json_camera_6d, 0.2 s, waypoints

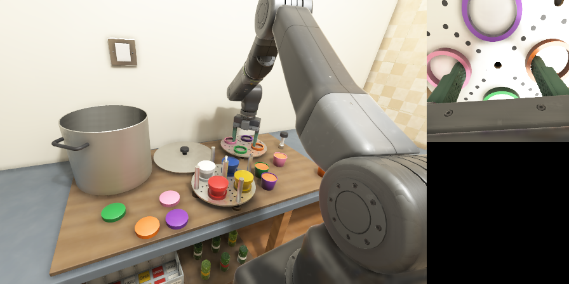R 139 0 919, -7 89 45, 93 22 -29, 82. Base. Camera 451, 7 -89 -45
{"arm": {"position": [0.139, 0.000, 0.919], "rotation": [0.353, -0.400, 0.846, 0.933, 0.217, -0.287], "gripper": 0.082}, "base": [0.000, 0.000, 0.000]}

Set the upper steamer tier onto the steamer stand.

{"arm": {"position": [0.139, -0.032, 0.896], "rotation": [0.354, -0.402, 0.844, 0.933, 0.218, -0.287], "gripper": 0.067}, "base": [0.000, 0.000, 0.000]}
